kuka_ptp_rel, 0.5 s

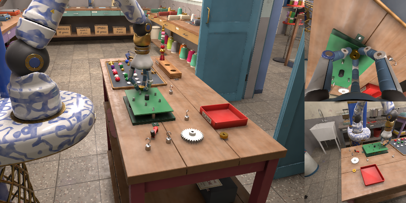R joints -27 28 -1 113 2 39 26, 437 190 906, 0 1 -100, 100 -2 0, 20, tips 0 -18 146, 14 8 146, -17 10 146. Torso joints 544. Base. Camera 219 -740 1300, 25 87 -44, 96 -27 2

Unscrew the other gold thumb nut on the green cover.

PTP_REL {A1 12.38, A2 0.87, A3 15.20, A4 -0.08, A5 -11.22, A6 0.55, A7 -52.87}
GRIP(5.2)
SET_index({index_x -0.3, index_y -1.0, index_z -0.6})
